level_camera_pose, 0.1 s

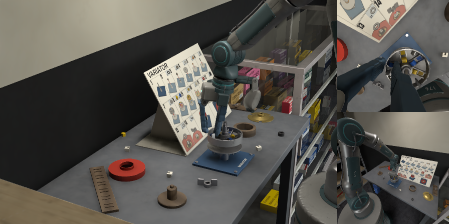R 135 613 1348, -14 99 -1, 99 14 4, 20. Base. Camera 719, 0 38 93, 100 1 0
R534653587486599499599514504020 B500500500

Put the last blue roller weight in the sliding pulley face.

R533645587487599499599513504053
